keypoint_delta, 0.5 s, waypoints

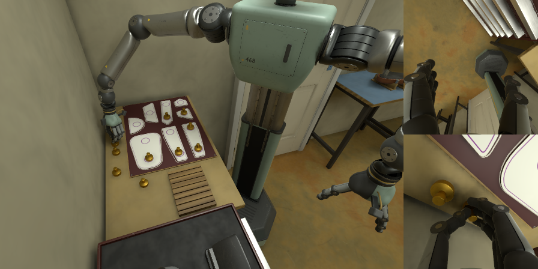R -448 790 828, -2 97 -22, 89 -8 -44, 3, tips 0 -8 144, 23 3 144, 0 12 147, -23 9 147. L 431 560 311, 0 100 1, -86 0 51, 126, tips 0 76 145, 23 -74 147, 0 -74 147, -23 -74 147. Base. Camera 1676, 1 67 74, 100 -2 0

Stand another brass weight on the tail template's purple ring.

R500496500504500499496501503t500511495i500498499m500491497r500494497 L500500500500500500500500500 B500500500
